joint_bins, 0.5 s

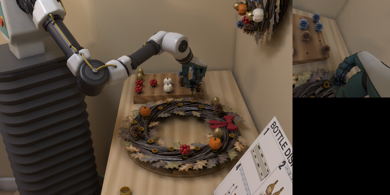R joints 5 49 102 50 -66 -1, 471 -435 106, 0 0 -100, 98 18 0, 28, tips 15 25 124, 24 67 125, 6 69 125, -10 43 56, -22 41 51. Torso joints 416. Base. Camera -326 -1401 721, 45 75 -47, 84 -54 -6

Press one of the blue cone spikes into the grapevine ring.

127 115 116 121 136 116 33 128 128 128 128 128 128 128 128 128 128 128 128 128 128 128 128 128 128 128
